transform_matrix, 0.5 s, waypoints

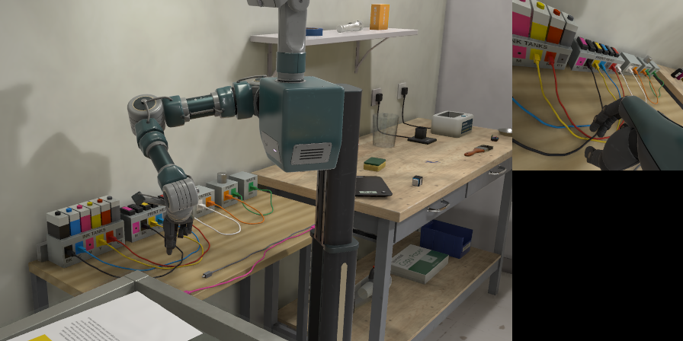R 371 -31 81, 9 -8 -99, -22 -97 6, 21, tips 15 29 125, 23 65 125, 6 64 125, -10 40 66, -21 39 60. Base. Camera 602 1445 746, -29 -91 -29, -95 30 2
matrix: 0.972 -0.216 0.091 0.371 -0.208 -0.975 -0.083 -0.031 0.107 0.061 -0.992 0.081; gripper: 0.021; thumb: 0.015 0.029 0.125; index: 0.023 0.065 0.125; middle: 0.006 0.064 0.125; ring: -0.010 0.040 0.066; little: -0.021 0.039 0.060
base: 0.000 0.000 0.000

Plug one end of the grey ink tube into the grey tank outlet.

matrix: 0.911 0.400 0.102 0.283 0.402 -0.915 -0.004 0.001 0.092 0.045 -0.995 0.065; thumb: 0.015 0.028 0.124; index: 0.023 0.066 0.125
